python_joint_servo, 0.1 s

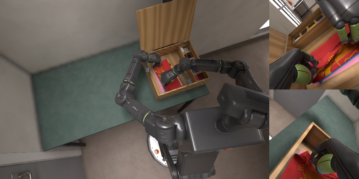R joints 65 12 -86 91 82 -60 -31, 376 99 83, 3 -7 -100, -24 97 -7, 0, tips 18 51 119, 21 63 124, 5 43 123, -12 51 122, -28 53 109. L joints 48 35 -49 76 87 -68 -56, 528 155 74, 1 -6 -100, -21 98 -6, 0, tips 19 -50 120, 29 -57 126, 5 -46 123, -12 -47 122, -27 -49 110. Torso joints 470. Base. Camera -19 339 1194, 32 -1 -95, -12 -99 -3
right.servo_j([1.143, 0.217, -1.494, 1.584, 1.423, -1.043, -0.542])
right.gripper.move(0.000)
right.move_thumb(0.018, 0.051, 0.119)
right.move_index(0.021, 0.063, 0.124)
right.move_middle(0.005, 0.043, 0.123)
right.move_ring(-0.012, 0.051, 0.122)
right.move_little(-0.028, 0.053, 0.109)
left.servo_j([0.843, 0.616, -0.861, 1.323, 1.526, -1.195, -0.978])
left.gripper.move(0.000)
left.move_thumb(0.019, -0.050, 0.120)
left.move_index(0.029, -0.057, 0.126)
left.move_middle(0.005, -0.046, 0.123)
left.move_ring(-0.012, -0.047, 0.122)
left.move_little(-0.027, -0.049, 0.110)
torso.move(0.470)
base.move(0.000, 0.000, 0.000)

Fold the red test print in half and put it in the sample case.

right.servo_j([1.170, 0.208, -1.529, 1.579, 1.404, -1.076, -0.501])
right.move_thumb(0.019, 0.069, 0.109)
right.move_index(0.020, 0.049, 0.120)
right.move_middle(0.005, 0.038, 0.120)
right.move_little(-0.028, 0.054, 0.109)
left.servo_j([0.807, 0.599, -0.824, 1.288, 1.583, -1.163, -1.050])
left.move_thumb(0.019, -0.070, 0.108)
left.move_index(0.020, -0.037, 0.117)
left.move_middle(0.005, -0.042, 0.120)
